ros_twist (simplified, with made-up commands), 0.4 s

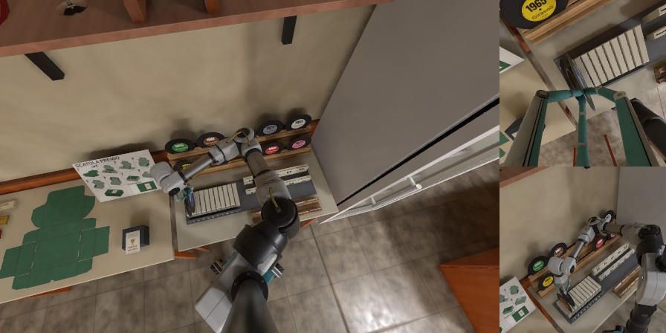R 490 -76 228, -4 -4 -100, -100 3 3, 0, tips 0 -5 198, 5 4 200, -4 2 199. Base. Head -49 64. Camera 17 -53 1270, 28 -32 -90, -75 -66 0

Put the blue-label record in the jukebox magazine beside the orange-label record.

twist: {linear: {x: 0.001, y: 0.000, z: -0.087}, angular: {x: 0.00, y: 0.00, z: 0.00}}
gripper: {position: 0.025}
thumb: {thumb_x: 0.000, thumb_y: 0.000, thumb_z: 0.000}
index: {index_x: 0.000, index_y: 0.000, index_z: 0.000}
middle: {middle_x: 0.000, middle_y: 0.000, middle_z: 0.000}
cmd_vel: {linear: {x: 0.000, y: 0.000}, angular: {z: 0.000}}
head: {pan: 0.00, tilt: 0.00}
